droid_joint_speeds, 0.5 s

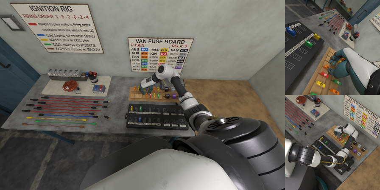R joints 20 28 68 -118 81 103, 475 -259 68, -1 0 -100, 45 90 0, 15, tips 15 32 124, 24 62 126, 6 62 126, -10 40 66, -22 39 60. Torso joints 448. Base. Head -25 55. Camera 57 -35 720, 52 -24 -82, -42 -91 0

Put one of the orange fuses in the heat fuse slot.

[-0.01, -0.01, -0.06, 0.00, -0.04, -0.04, 0.84, 0.000, 0.000, 0.000, 0.000, 0.000, 0.000, 0.000, 0.000, 0.000, 0.000, 0.000, 0.000, 0.000, 0.000, 0.000, 0.000, 0.000, 0.000, 0.000, 0.00, 0.00]
